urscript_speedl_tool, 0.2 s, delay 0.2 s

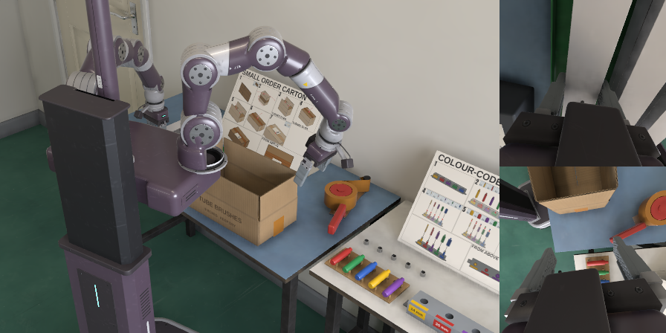R 175 982 1499, -27 93 23, 66 1 75, 94. L -343 1204 2082, 0 100 -1, 70 0 -72, 52. Base. Camera 2014, 0 54 84, 100 0 0

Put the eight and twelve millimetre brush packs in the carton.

speedl(in_tool([0.000, 0.000, 0.000, 0.00, 0.00, 0.00]), a=5) # right
rq_move(0) # right
speedl(in_tool([-0.002, -0.004, 0.000, -0.01, -0.01, 0.00]), a=5) # left
rq_move(130) # left
set_base([0.000, 0.000, 0.00])
